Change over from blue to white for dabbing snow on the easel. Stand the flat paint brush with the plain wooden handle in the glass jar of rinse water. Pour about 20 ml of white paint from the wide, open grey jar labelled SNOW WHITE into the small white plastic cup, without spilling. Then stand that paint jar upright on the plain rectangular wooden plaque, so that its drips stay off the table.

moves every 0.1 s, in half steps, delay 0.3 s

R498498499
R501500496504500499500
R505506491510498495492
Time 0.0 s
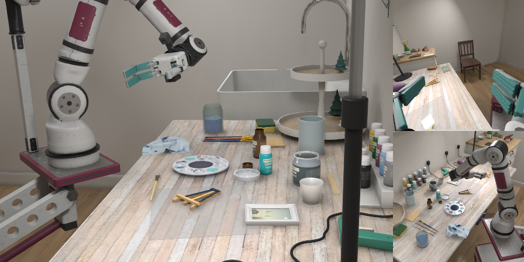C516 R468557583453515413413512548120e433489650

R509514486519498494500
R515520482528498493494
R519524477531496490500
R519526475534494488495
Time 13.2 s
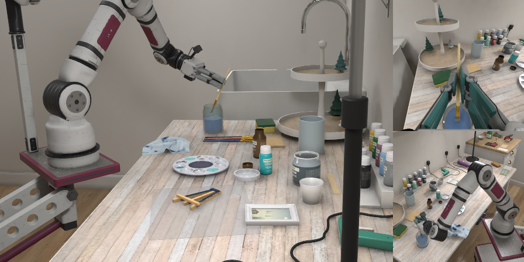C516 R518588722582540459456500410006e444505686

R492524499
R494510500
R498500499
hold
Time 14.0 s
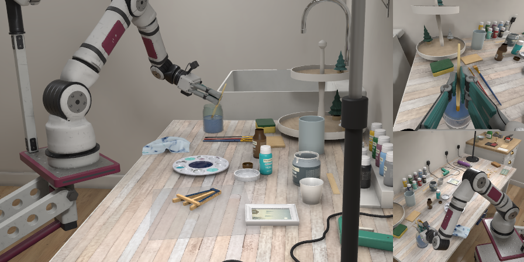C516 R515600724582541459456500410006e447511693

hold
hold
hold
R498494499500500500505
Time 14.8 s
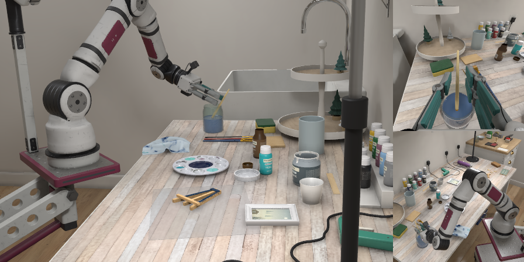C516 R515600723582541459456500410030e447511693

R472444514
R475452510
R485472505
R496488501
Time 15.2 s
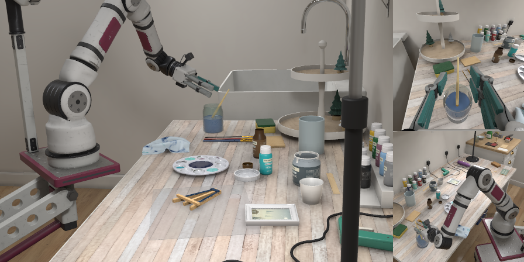C516 R510591726582541460456500410049e442506690

hold
hold
R502470494
R509446486502502501504
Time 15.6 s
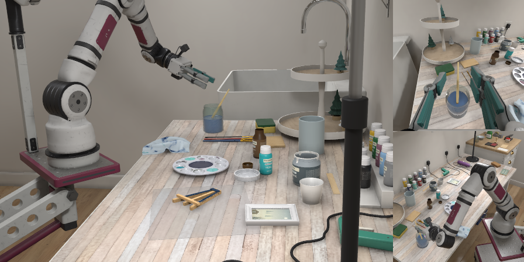C516 R507585728582541459456500410049e439503689

R524450462504504506500
R541474438507504511506
R553492421506504513500
R559502415508506513504
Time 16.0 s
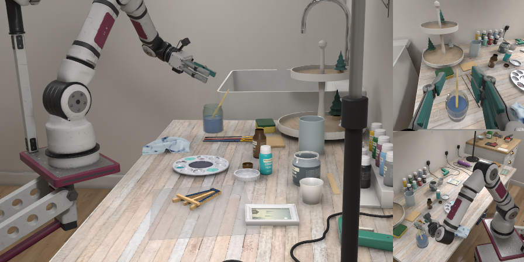C516 R508578726581542459455500411053e437501686

R561508409508506513500e516488448
R558508408508506513504
R554510407508506513500
R551508408510504514505
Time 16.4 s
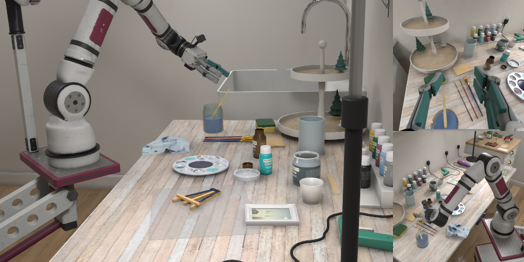C516 R521578709575551458451500413062e437496675

R546508406510504514500
R543508401509506512504
R537508401509506512500
R533506399510506514505
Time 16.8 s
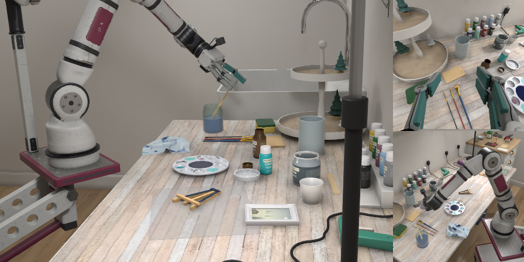C516 R533581689567562459448500415071e440494665

R532506397510506514500
R531508399509506512504
R529510398509506512500
R530508396511506512504
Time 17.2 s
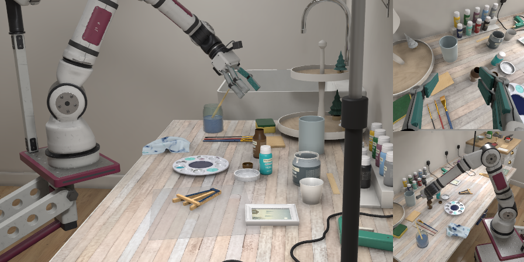C516 R541583667558571460444500417080e441493656

R532506397511506512500
R531508399511506512505
R531510399511506512500
R531508399509506512504e536526439
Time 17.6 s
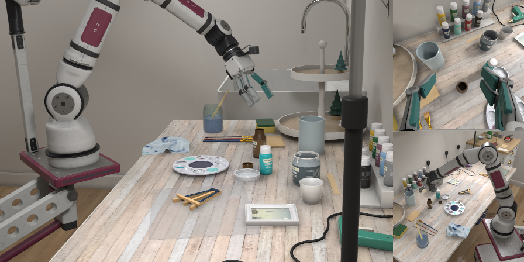C516 R549586644549579463440500420088e445494647

R532510397509506512500
R532510397511506512505
R532510401511506512500
R533510399511506512504
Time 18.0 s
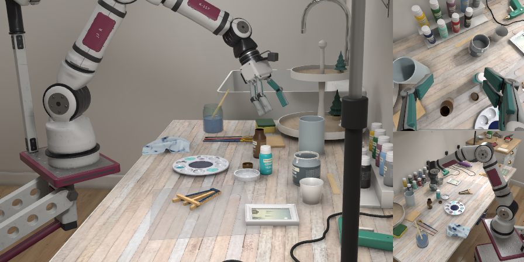C516 R556589622540586467436500423096e452498635

R533520406511504510500
R529530417509504510500
R521542440506504506500
R514548467
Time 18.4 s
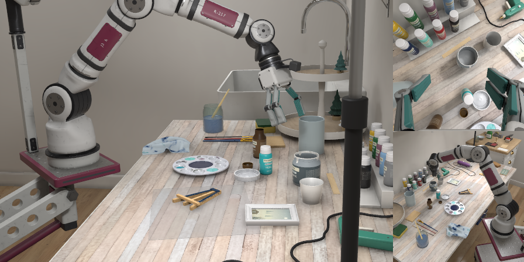C516 R564592600529592473433500426105e461508621

R506544483500500500500
R502530494
R501514498
hold
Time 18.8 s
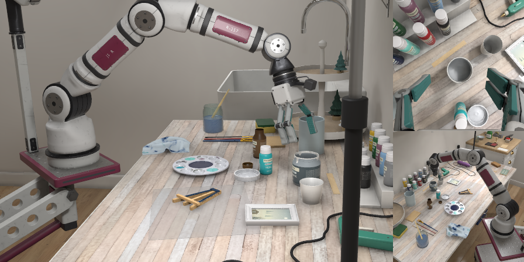C516 R568602589525594477432500427105e469519612

hold
hold
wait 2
R497494503
R496494505
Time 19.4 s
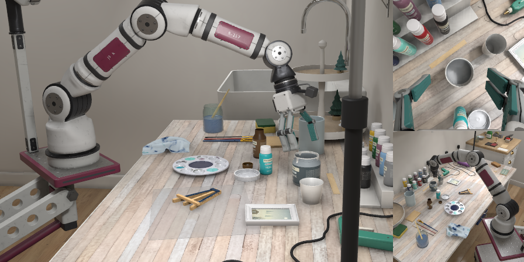C516 R569606588525594477432500427105e471521611

hold
hold
hold
R497512497
R498528493
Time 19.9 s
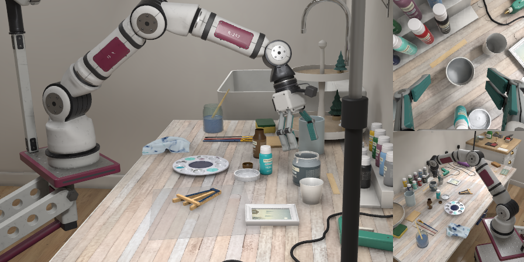C516 R569605589525594477432500427105e471521612

R501544492
R503550492
R502550494
R502546494
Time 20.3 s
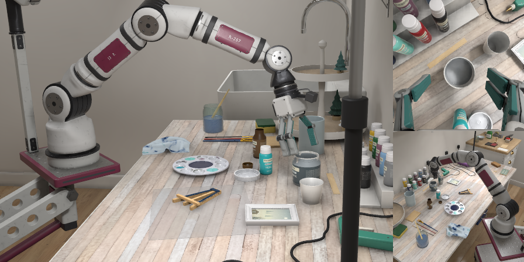C516 R569610588525594477432500427105e471522611

R502534494
R501520496
R498508499
hold
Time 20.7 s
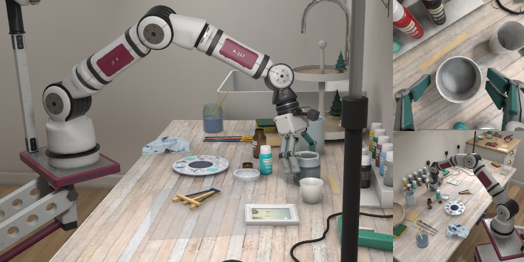C516 R570622587525594477432500427105e475528610

hold
R500494500500500500460
R500496500500500500460
R497496501500500500460
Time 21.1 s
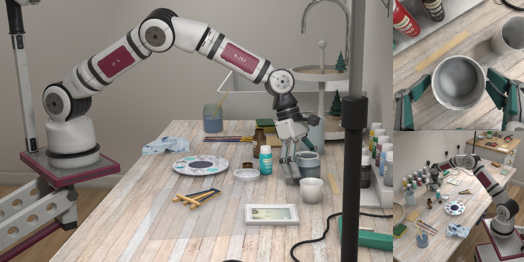C516 R570624586525594477432500427105e476530609

R496496501500500500475
hold
hold
hold
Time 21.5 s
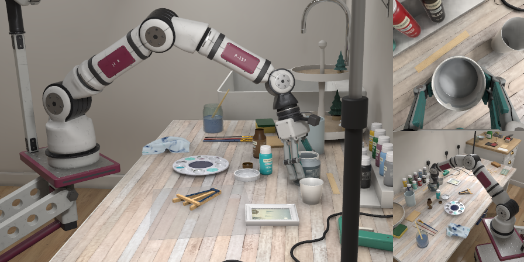C516 R570624586525594477432500427073e476530609

hold
hold
hold
R499496497
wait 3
R495476502
R491454501
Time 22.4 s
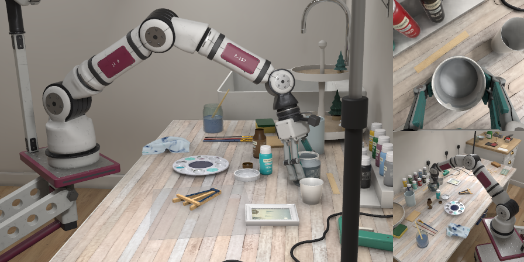C516 R570624586525594477432500427072e476530609

R490432499501504498500
R492424493503508497500
R496432482508516496500
R500446468512524496500
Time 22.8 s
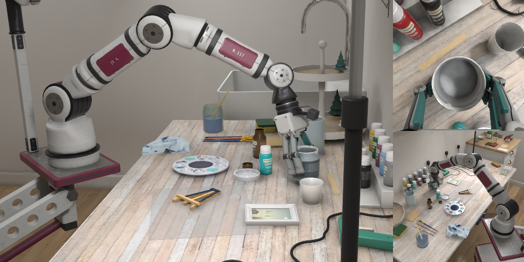C516 R569618586525594477431500427072e475527610

R505468461515530495500
R509480456515532495500
R511490455517532495500
R511492457519532494500
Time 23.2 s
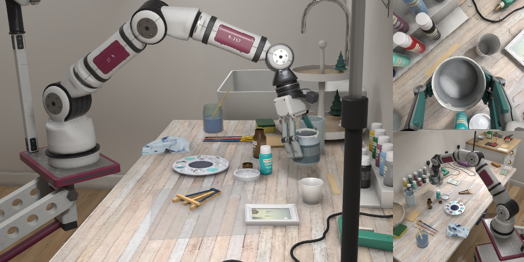C516 R569606581524595480422507438072e471524608

R507494462522528493500
R505496468524522491500
R503498473527516490500
R500500481527510488500
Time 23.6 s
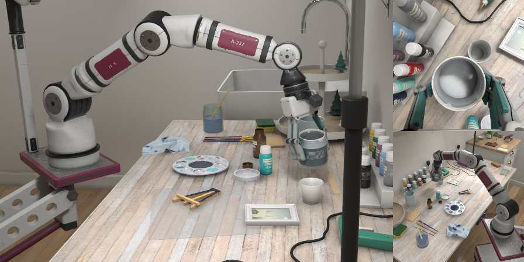C516 R572605572523596488410517460072e474531603

R498502489527506488500
R496504492528502486500
R496506494529500485500
R496504494529500485500
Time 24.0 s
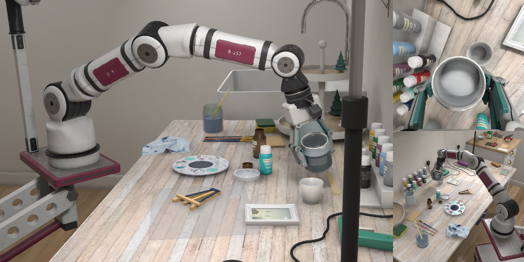C516 R573606566530595504408530475072e473537594

R495502496525500488500
R494500498521500488500
R494500498516500491500
R496498499511500493500
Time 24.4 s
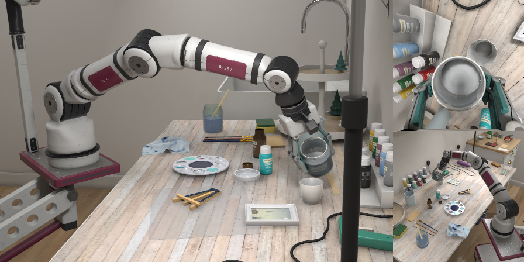C516 R572608565539589524412544483072e468542585

R498496499
hold
hold
hold
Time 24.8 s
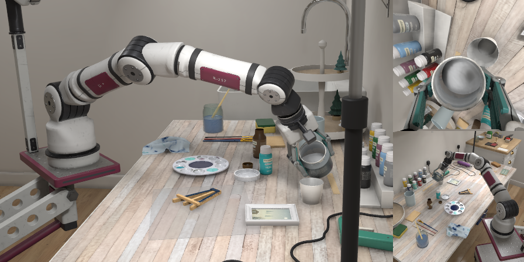C516 R572608565544583533414550488072e465545579

hold
hold
R499492502508500496500
R501488503513500494500
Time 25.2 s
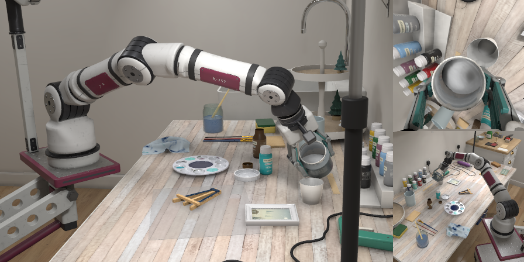C516 R572608564544583533414550488072e465546579

R500488500518500491500
R502486501518500490500
R500488500519500488500
R497488501519500488500
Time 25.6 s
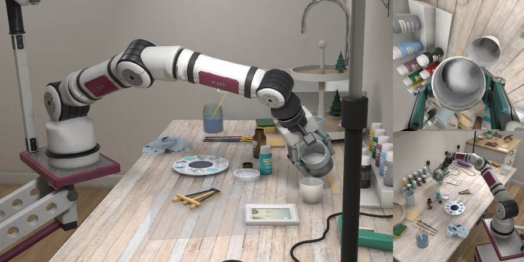C516 R572607565547580538416553492072e465547578

R496492499520500490500
R498492499520500490500
R497492501516500491500
R496492499511500493500
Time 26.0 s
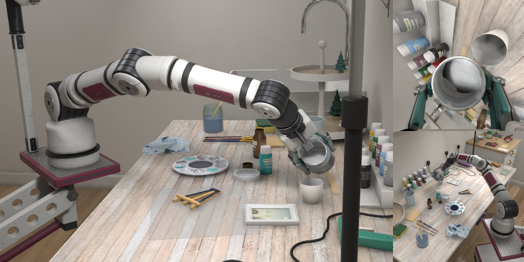C516 R573606564553569549420561500072e462552573

hold
R497494501503500499500
hold
hold
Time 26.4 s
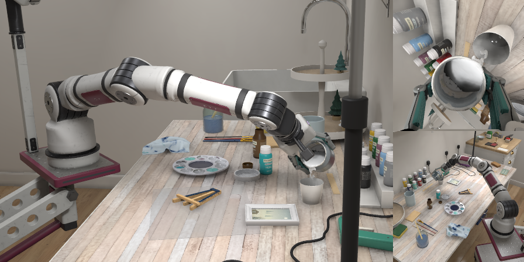C516 R573606564556561556424564507072e461557570

hold
hold
hold
hold
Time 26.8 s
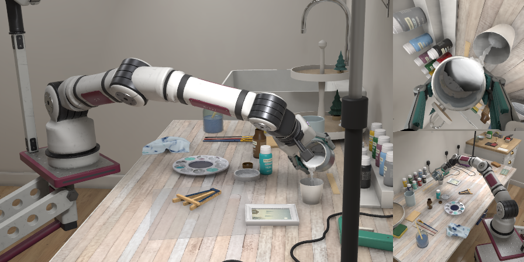C516 R573605564557560556424565507072e461557570

hold
hold
hold
hold
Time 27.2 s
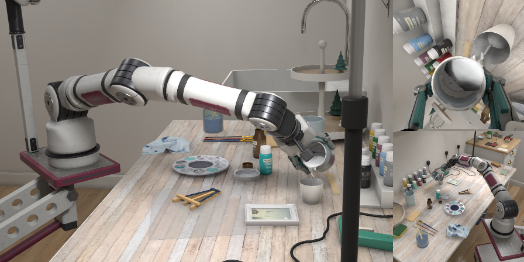C516 R573605564557560556424565507072e461557570

hold
hold
hold
hold
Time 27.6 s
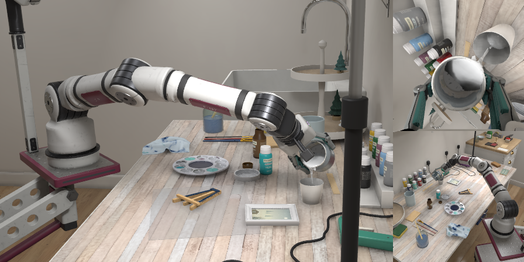C516 R573605564557560556424565507072e461557570

hold
hold
hold
hold
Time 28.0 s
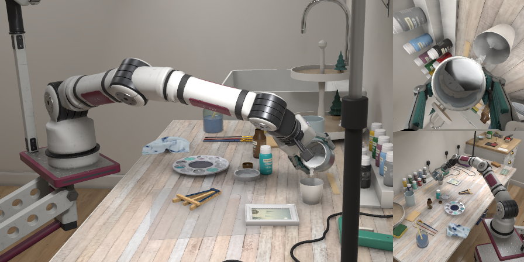C516 R573605564557560556424565507072e461557570

hold
hold
hold
hold
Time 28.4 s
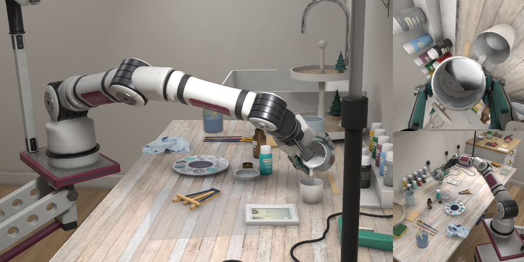C516 R573605564557560556424565507072e461557570

hold
hold
hold
hold
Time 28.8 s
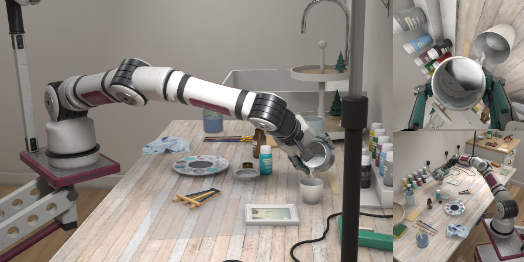C516 R573605564557560556424565507072e461557570

hold
hold
hold
hold
